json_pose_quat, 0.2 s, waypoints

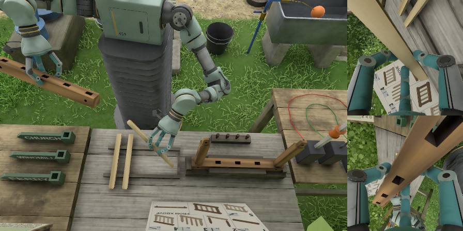R 462 -209 1170, 46 20 -87, -89 19 -42, 44, tips 0 -36 147, 23 14 145, -22 14 145. L 556 206 926, 68 -38 -63, -70 -7 -71, 29, tips 0 25 147, 19 -11 145, -19 -11 145. Base. Camera 930 322 1849, -51 -7 -86, -18 98 3
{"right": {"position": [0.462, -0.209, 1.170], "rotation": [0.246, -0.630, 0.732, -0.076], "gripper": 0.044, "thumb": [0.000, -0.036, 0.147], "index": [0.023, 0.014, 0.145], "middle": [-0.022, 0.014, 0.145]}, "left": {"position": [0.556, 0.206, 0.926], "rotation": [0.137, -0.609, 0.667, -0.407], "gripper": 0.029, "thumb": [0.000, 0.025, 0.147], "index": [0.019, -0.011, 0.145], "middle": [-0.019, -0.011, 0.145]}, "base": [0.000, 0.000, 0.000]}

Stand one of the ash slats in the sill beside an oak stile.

{"right": {"position": [0.461, -0.209, 1.172], "rotation": [0.247, -0.630, 0.732, -0.077], "gripper": 0.029, "thumb": [0.000, -0.019, 0.141], "index": [0.021, 0.002, 0.142], "middle": [-0.021, 0.002, 0.142]}, "left": {"position": [0.533, 0.248, 0.949], "rotation": [0.118, -0.706, 0.493, -0.494], "gripper": 0.015, "thumb": [0.000, 0.017, 0.144], "index": [0.019, -0.006, 0.144], "middle": [-0.018, -0.006, 0.144]}}
